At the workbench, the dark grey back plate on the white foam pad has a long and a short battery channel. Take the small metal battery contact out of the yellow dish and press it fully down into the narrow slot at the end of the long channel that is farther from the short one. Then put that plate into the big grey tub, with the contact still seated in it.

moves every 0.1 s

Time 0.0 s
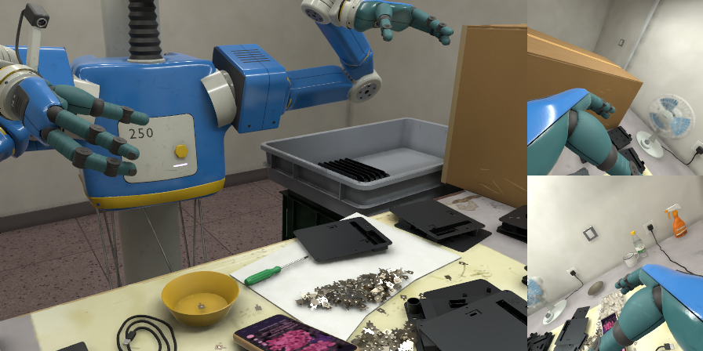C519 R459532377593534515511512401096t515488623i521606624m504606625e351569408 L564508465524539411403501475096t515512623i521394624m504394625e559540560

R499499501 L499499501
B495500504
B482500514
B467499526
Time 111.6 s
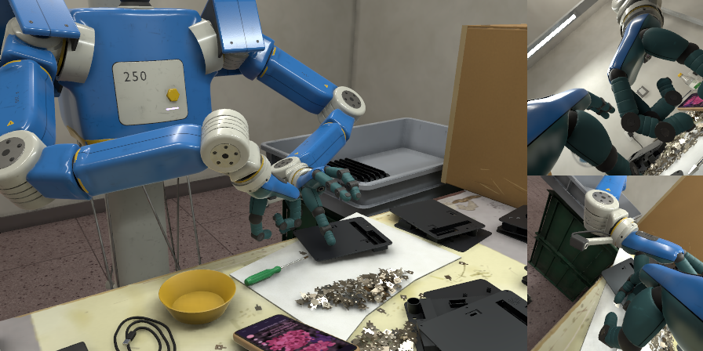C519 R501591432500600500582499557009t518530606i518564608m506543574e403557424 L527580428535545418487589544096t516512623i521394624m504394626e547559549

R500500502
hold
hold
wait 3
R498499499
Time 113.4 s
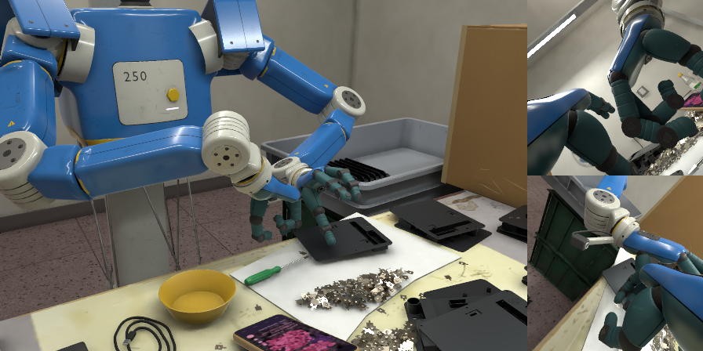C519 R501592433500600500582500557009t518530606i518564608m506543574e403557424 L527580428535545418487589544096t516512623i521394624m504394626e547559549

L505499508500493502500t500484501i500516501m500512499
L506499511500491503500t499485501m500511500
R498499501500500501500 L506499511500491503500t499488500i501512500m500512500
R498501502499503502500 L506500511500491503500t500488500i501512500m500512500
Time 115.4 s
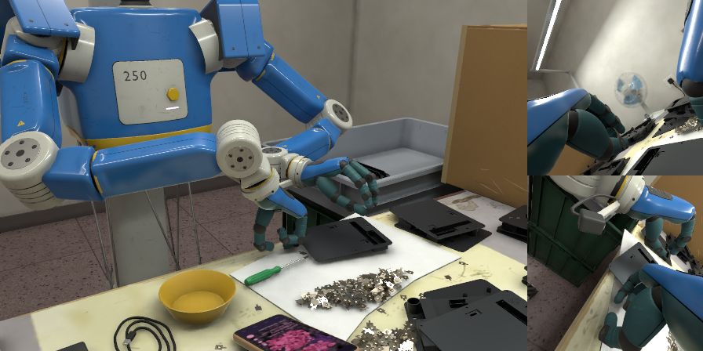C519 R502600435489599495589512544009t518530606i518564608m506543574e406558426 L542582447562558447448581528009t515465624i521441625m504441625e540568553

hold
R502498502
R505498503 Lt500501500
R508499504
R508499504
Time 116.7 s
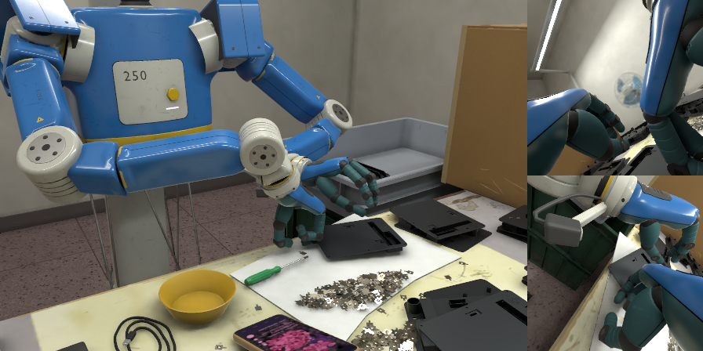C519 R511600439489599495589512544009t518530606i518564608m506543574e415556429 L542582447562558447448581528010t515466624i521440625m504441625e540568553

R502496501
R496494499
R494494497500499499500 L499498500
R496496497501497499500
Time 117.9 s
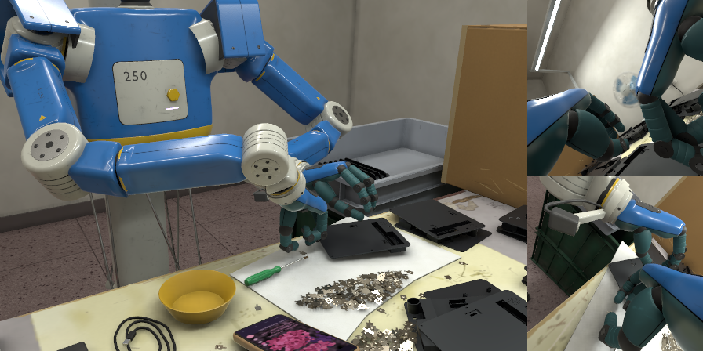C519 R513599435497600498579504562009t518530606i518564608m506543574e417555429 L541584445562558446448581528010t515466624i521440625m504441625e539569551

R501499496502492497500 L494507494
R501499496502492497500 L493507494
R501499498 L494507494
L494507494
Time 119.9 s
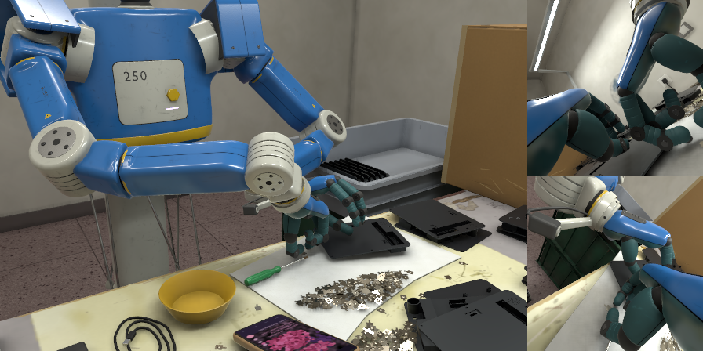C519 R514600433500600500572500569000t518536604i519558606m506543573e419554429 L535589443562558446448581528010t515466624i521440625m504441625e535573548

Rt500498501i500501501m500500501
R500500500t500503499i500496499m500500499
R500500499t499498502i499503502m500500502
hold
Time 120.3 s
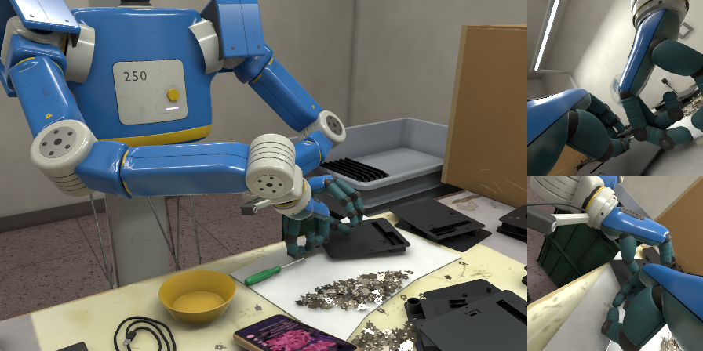C519 R515600432500600500572500569000t518536605i519557606m506543573e419554430 L535590443562558447448581528010t515466624i521440625m504441625e535574548

hold
hold
hold
hold
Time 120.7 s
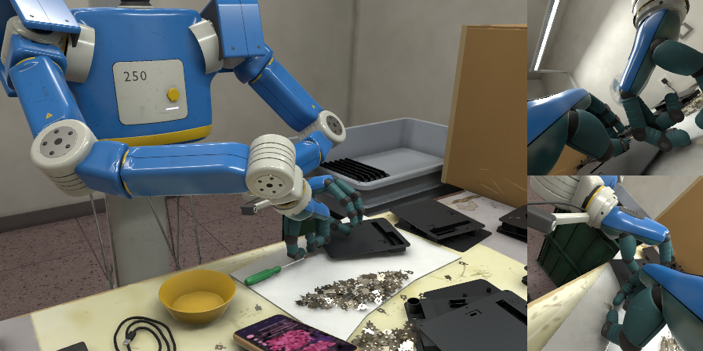C519 R515600432500600500572500569002t517534606i518560608m506543575e419554430 L535590443562558446448581528010t515466624i521440625m504441625e535574548

hold
hold
hold
hold
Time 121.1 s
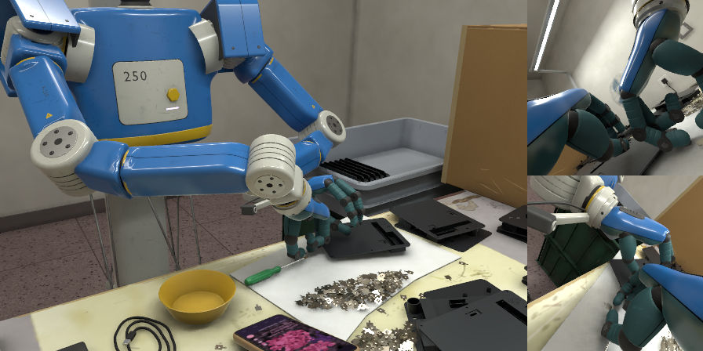C519 R515600432500600500572500569003t517534606i518560608m506543575e419554430 L535590443562558446448581528010t515466624i521440625m504441625e535574548

R499499500
hold
hold
hold
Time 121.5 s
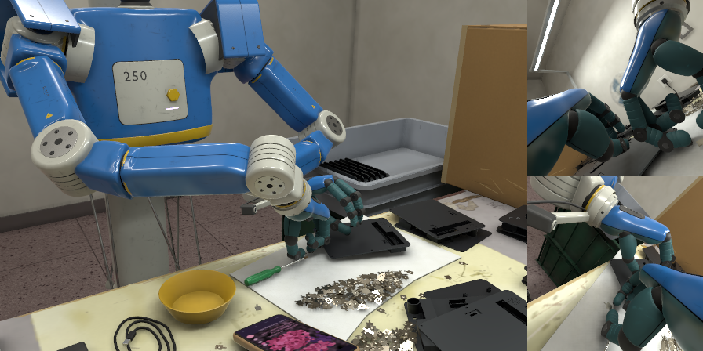C519 R515600432500600500572500569003t517534606i518560608m506543575e419554430 L535590443562558446448581528010t515466624i521440625m504441625e535574548

hold
hold
hold
hold
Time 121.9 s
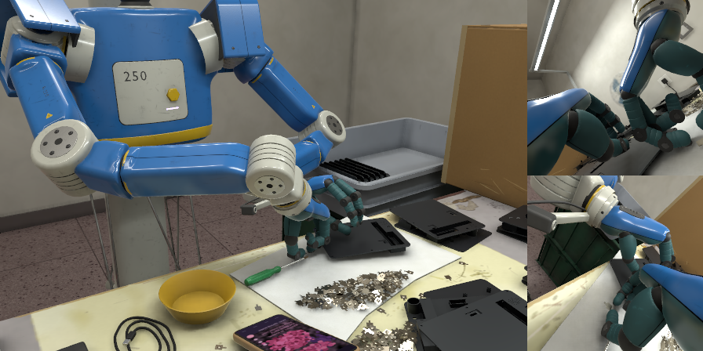C519 R515600432500600500572500569003t517534606i518560608m506543575e419554430 L535590443562558446448581528010t515466624i521440625m504441625e535574548

hold
hold
hold
hold
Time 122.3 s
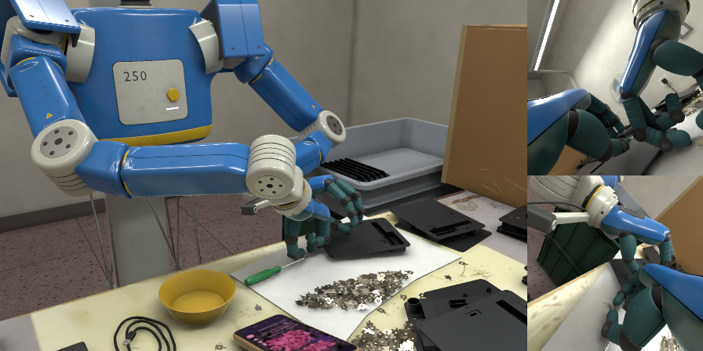C519 R515600432500600500572500569003t517534606i518560608m506543575e419554430 L535590443562558446448581528010t515466624i521440625m504441625e535574548

hold
hold
hold
hold
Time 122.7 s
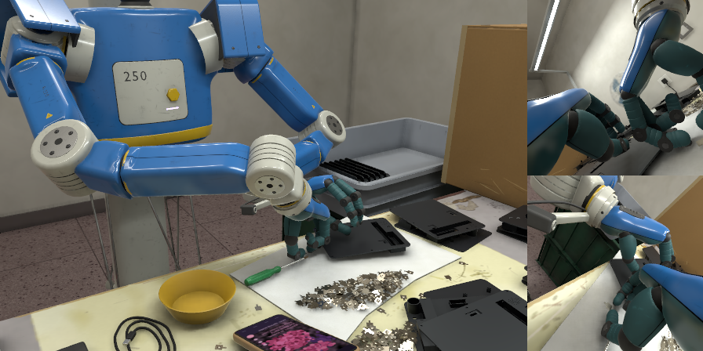C519 R515600432500600500572500569003t517534606i518560608m506543575e419554430 L535590443562558446448581528010t515466624i521440625m504441625e535574548

hold
hold
hold
hold
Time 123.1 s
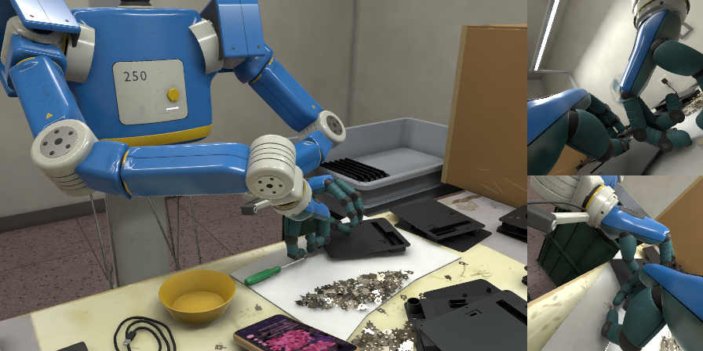C519 R515600432500600500572500569003t517534606i518560608m506543575e419554430 L535590443562558446448581528010t515466624i521440625m504441625e535574548

hold
hold
R498499501
hold
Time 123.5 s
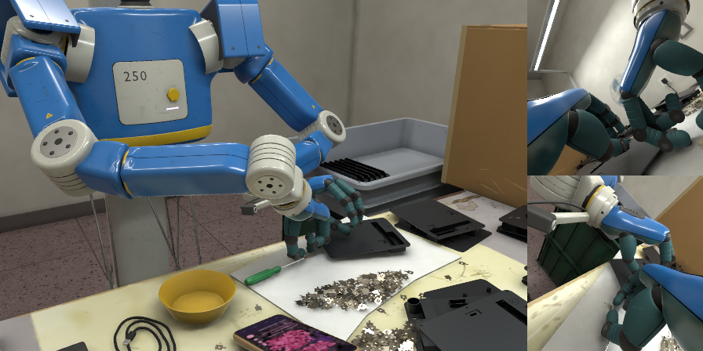C519 R515600432500600500572500569003t517534606i518560608m506543575e419554430 L535590443562558446448581528010t515466624i521440625m504441625e535574548

R498500501
hold
hold
hold
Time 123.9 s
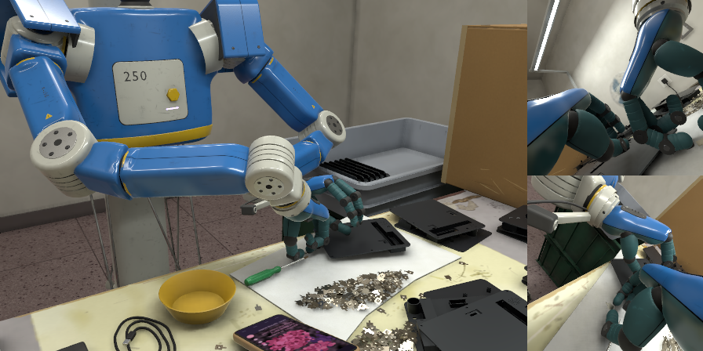C519 R514601432500600500572500569003t517534606i518560608m506543575e419554430 L535590443562558446448581528010t515466624i521440625m504441625e535574548

hold
hold
hold
hold
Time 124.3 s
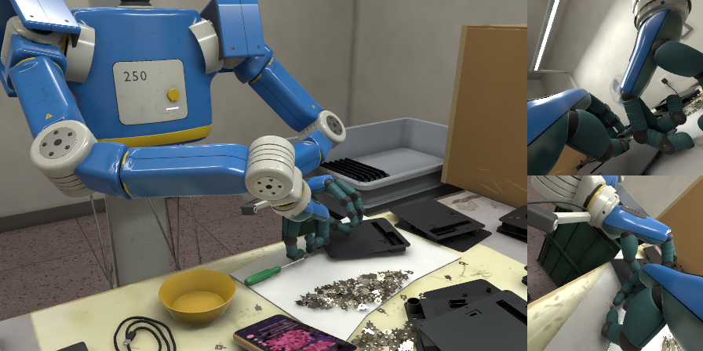C519 R514601432500600500572500569003t517534606i518560608m506543575e419554430 L535590443562558446448581528010t515466624i521440625m504441625e535574548

hold
Rt500503500i500496500
Rt500503499i500498499m500500499
R499499501t500503500i500497500
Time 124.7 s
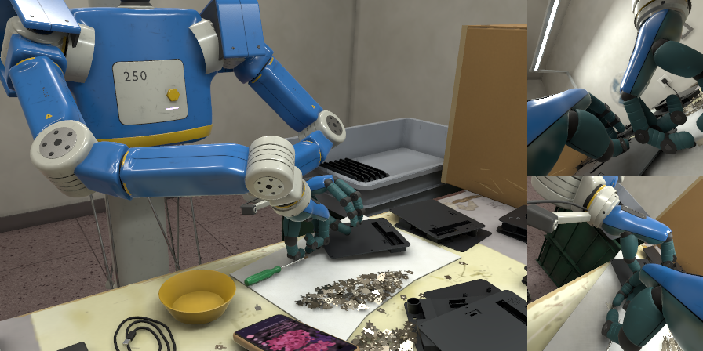C519 R514601432500600500572500569000t517536606i518558608m506543574e419554430 L535590443562558446448581528010t515466624i521440625m504441625e535574548

Rt500501499i500499499
Rt500501501i500499501
Rt500500499i500499499
Rt500501499i500498499m500500497
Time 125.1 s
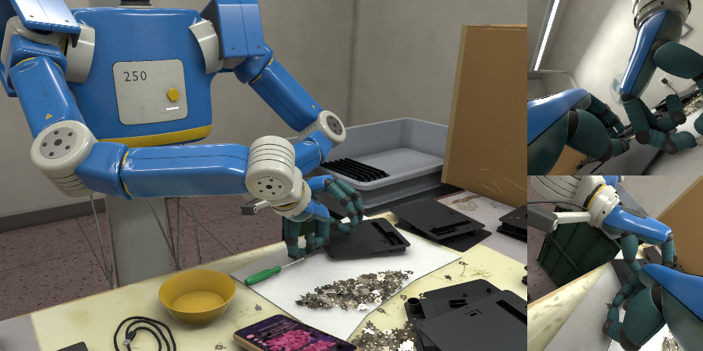C519 R514601433500600500572500569000t517538606i519557608m506543574e419554430 L535590443562558446448581528010t515466624i521440625m504441625e535574548

Ri501497499
Rm500500497
Rm500500497
Rt501502499m500500497
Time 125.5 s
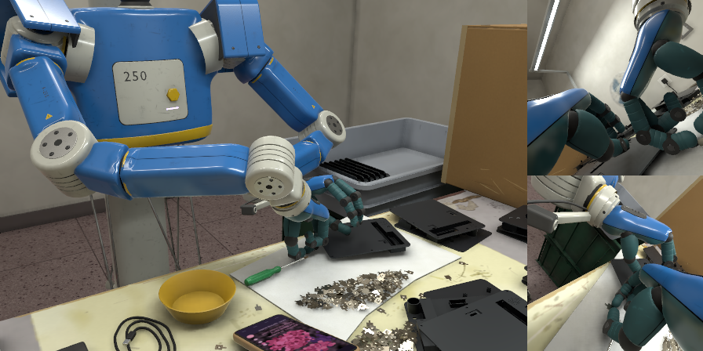C519 R514601433500600500572500569000t517537606i519555607m507543570e419554430 L535590443562558446448581528010t515466624i521440625m504441625e535574548

Ri500498499m500500497
Rm500501498
hold
hold
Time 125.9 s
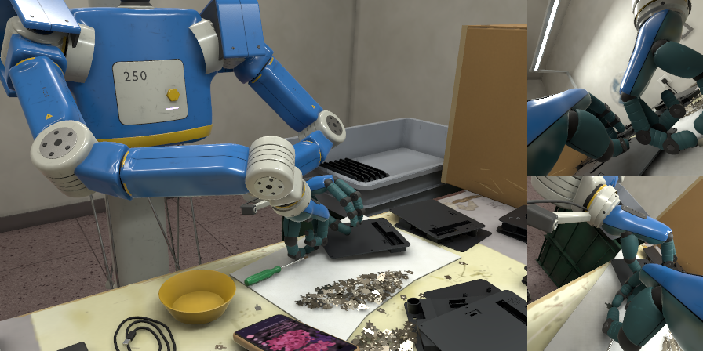C519 R514601433500600500572500569000t518537605i519555607m507544567e419554430 L535590443562558446448581528010t515466624i521440625m504441625e535574548

Rt500502500
hold
hold
hold
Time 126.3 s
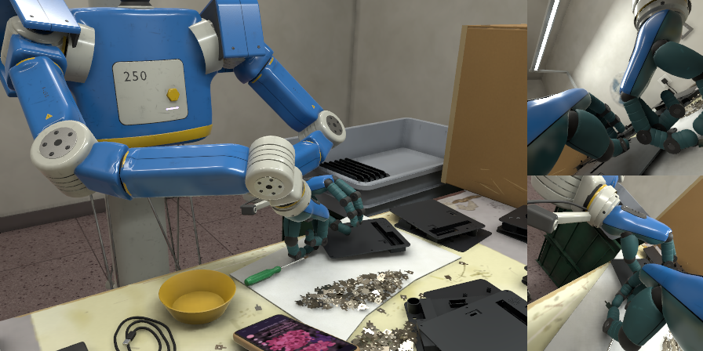C519 R514601433500600500572500569000t518539605i519554607m507544567e419554430 L535590443562558446448581528010t515466624i521440625m504441625e535574548

Ri500501500
Rm500500502
Rt500499501i500501501
R499497500m500499503
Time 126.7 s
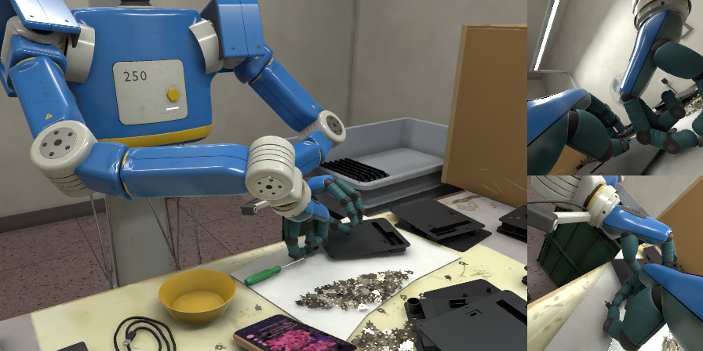C519 R514601433500600500572500569000t518539605i519555607m507544568e419554430 L535590443562558446448581528010t515466624i521440625m504441625e535574548

R499496500m500499503
Ri500501500
R498497501m500500502
R498497501t500499500m500500504
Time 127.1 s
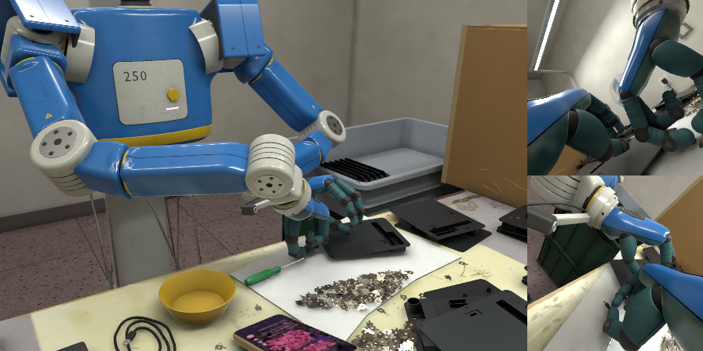C519 R514600433500600500572500569000t518538606i519556607m507543571e419554430 L535590443562558446448581528010t515466624i521440625m504441625e535574548

hold
R499498500
hold
Ri499500500
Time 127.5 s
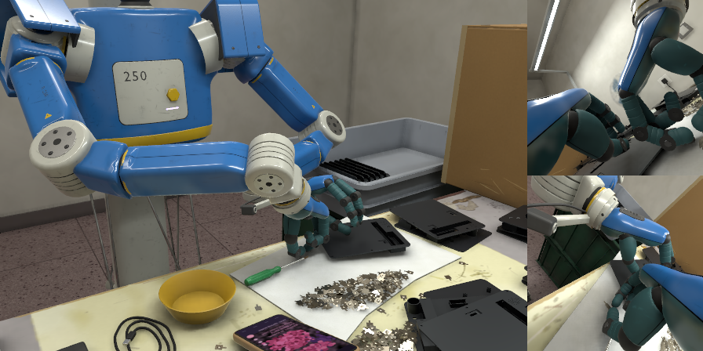C519 R514600433500600500572500569000t518537606i519556607m507543574e419554430 L535590443562558446448581528010t515466624i521440625m504441625e535574548

hold
hold
hold
hold
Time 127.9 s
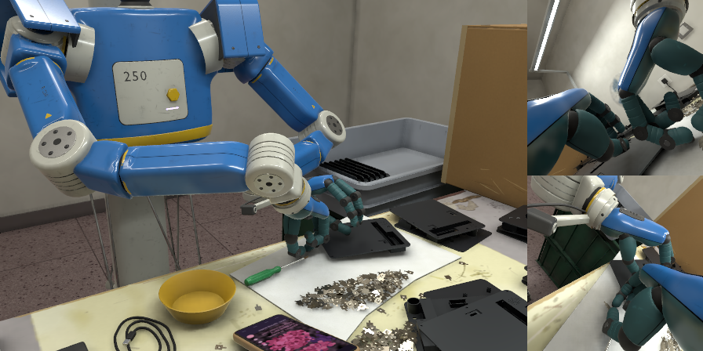C519 R514600433500600500572500569000t518537606i519556607m507543574e419554430 L535590443562558446448581528010t515466624i521440625m504441625e535574548

hold
hold
R499499501
R499500501
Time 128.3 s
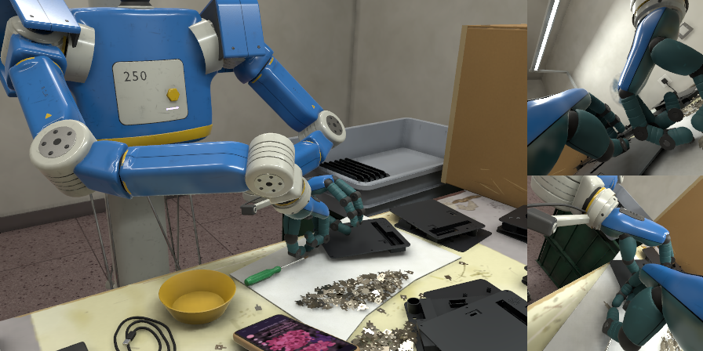C519 R514600433500600500572500569000t518537606i519556607m507543574e419554430 L535590443562558446448581528010t515466624i521440625m504441625e535574548

hold
R499500500
hold
hold
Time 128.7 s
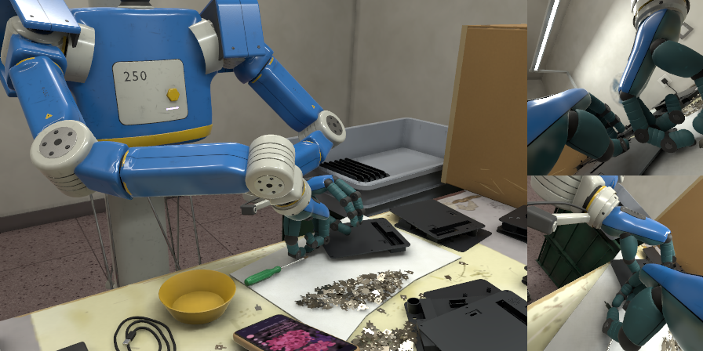C519 R514601433500600500572500569000t518537606i519556607m507543574e419554430 L535590443562558446448581528010t515466624i521440625m504441625e535574548

R499499501
hold
hold
hold
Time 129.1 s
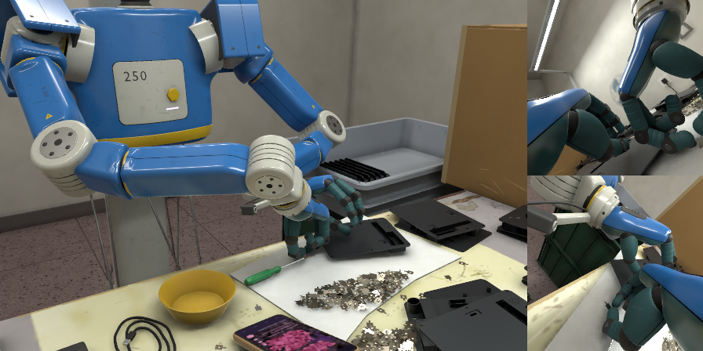C519 R514601433500600500572500569000t518537606i519556607m507543574e419554430 L535590443562558446448581528010t515466624i521440625m504441625e535574548

hold
hold
Rt500495500i499505500
hold
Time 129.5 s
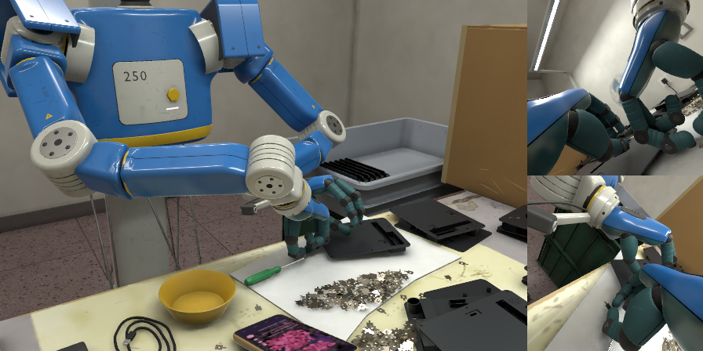C519 R514601433500600500572500569000t518537606i518557607m507543575e419554430 L535590443562558446448581528010t515466624i521440625m504441625e535574548

hold
Rt500499500
hold
hold
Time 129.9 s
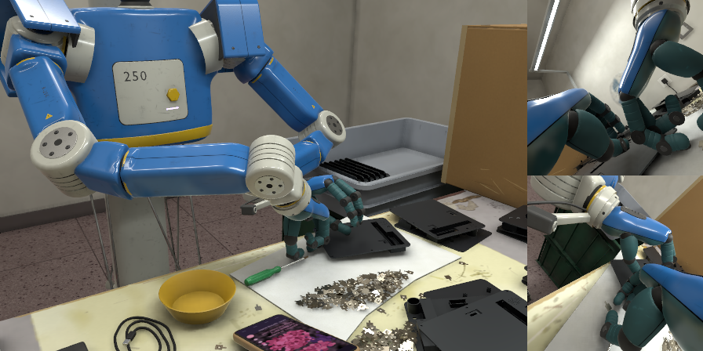C519 R514601433500600500572500569004t518533606i518561607m507543575e419554430 L535590443562558446448581528010t515466624i521440625m504441625e535574548

hold
hold
hold
hold
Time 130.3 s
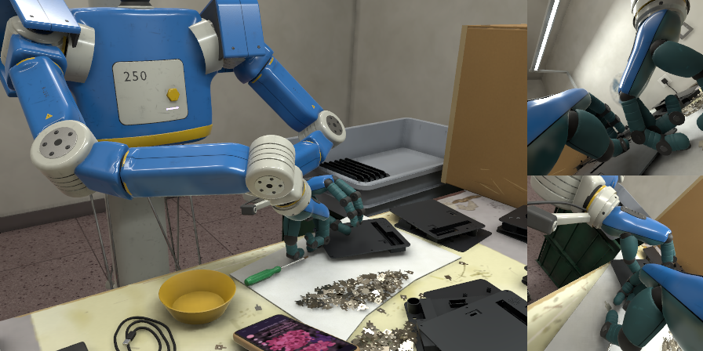C519 R514601433500600500572500569004t518533606i518561608m507543575e419554430 L535590443562558446448581528010t515466624i521440625m504441625e535574548

hold
hold
hold
hold
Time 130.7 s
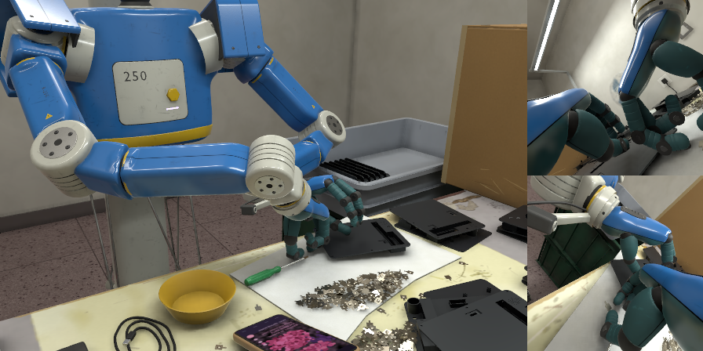C519 R514601433500600500572500569004t518533606i518561608m507543575e419554430 L535590443562558446448581528010t515466624i521440625m504441625e535574548

R499497500500502500500
R498496500500505500500
R497497501500508500500
R497498502500511500500
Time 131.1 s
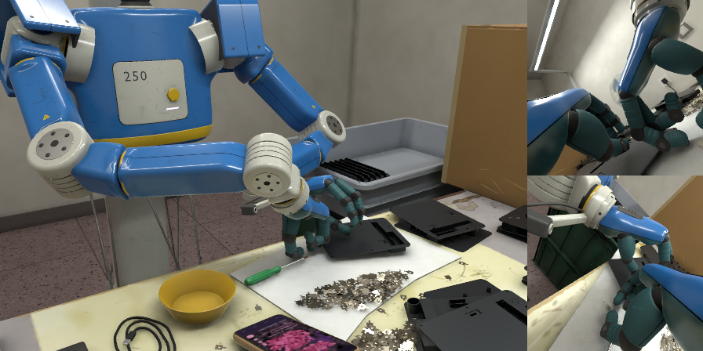C519 R514600433500600500576500565004t518533606i518561608m507543575e417555429 L535590443562558446448581528010t515466624i521440625m504441625e535574548

R497498502500512500500
R497498501500512500500
R497498501500512499500
R497499501500512499500
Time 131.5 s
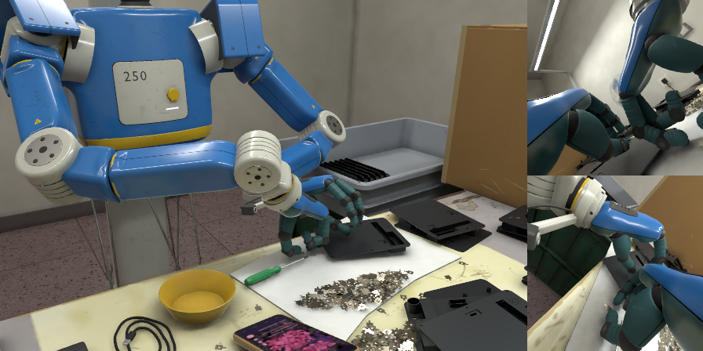C519 R514600433500600500586500551004t518533606i518561608m507543575e413557428 L535590443562558446448581528010t515466624i521440625m504441625e535574548

R497500500500511500500
R497500500500508500500
R498500501
R499501501
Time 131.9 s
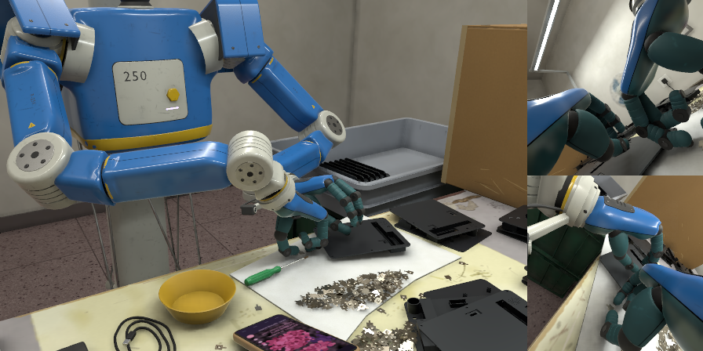C519 R513600433500600500591500540004t518533606i518561608m507543575e410559428 L535590443562558446448581528010t515466624i521440625m504441625e535574548

hold
hold
hold
hold
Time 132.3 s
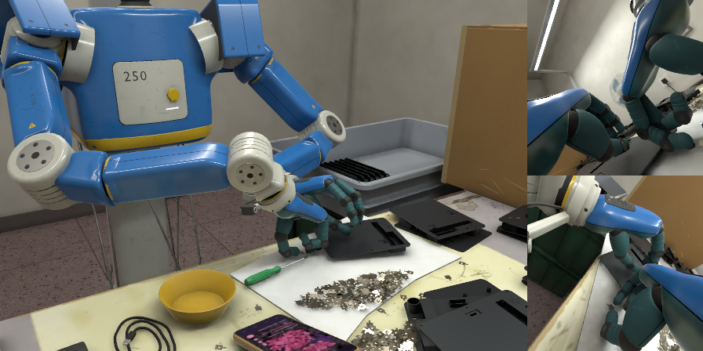C519 R513601433500600500591500541004t518533606i518561607m507543575e410559428 L535590443562558446448581528010t515466624i521440625m504441625e535574548

hold
hold
hold
hold
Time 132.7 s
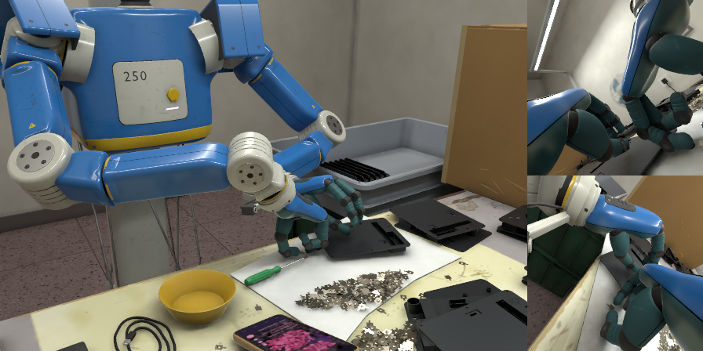C519 R513601433500600500591500541004t518533606i518561607m507543575e410559428 L535590443562558446448581528010t515466624i521440625m504441625e535574548

hold
hold
hold
hold
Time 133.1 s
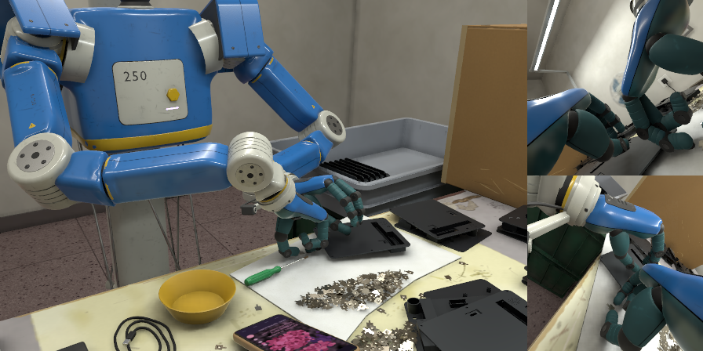C519 R513601433500600500591500541004t518533606i518561607m507543575e410559428 L535590443562558446448581528010t515466624i521440625m504441625e535574548

R499498500500501500500
hold
hold
hold
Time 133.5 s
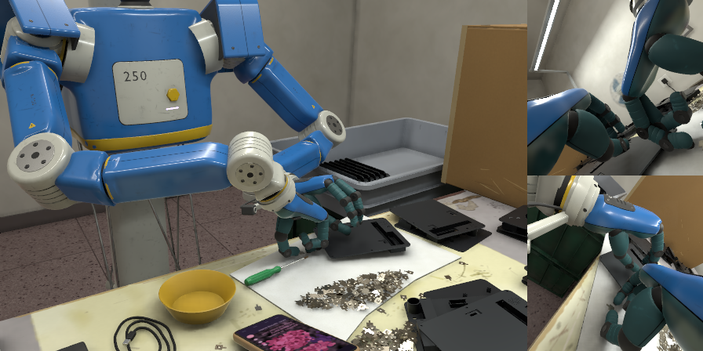C519 R513601433500600500592500540004t518533606i518561607m507543575e410559428 L535590443562558446448581528010t515466624i521440625m504441625e535574548

hold
hold
hold
hold
